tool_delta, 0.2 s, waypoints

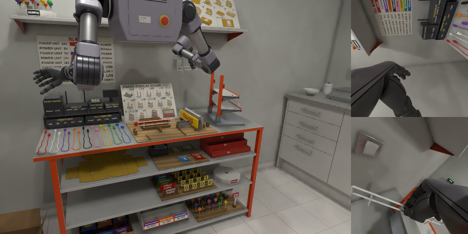R 134 142 1754, 12 98 14, 63 -19 75, 0, tips 15 41 124, 21 50 125, 5 49 125, -12 42 59, -27 39 54. L -632 201 1079, -77 51 -38, 54 21 -81, 96, tips 15 12 123, 26 -105 124, 5 -106 125, -16 -106 122, -40 -102 103. Base. Camera 555, 1 29 96, 100 -2 0

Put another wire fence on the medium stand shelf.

R500500500500500500500t501507498i500495498m500498499r500499501l500500500 L500500500500500500500 B543493434
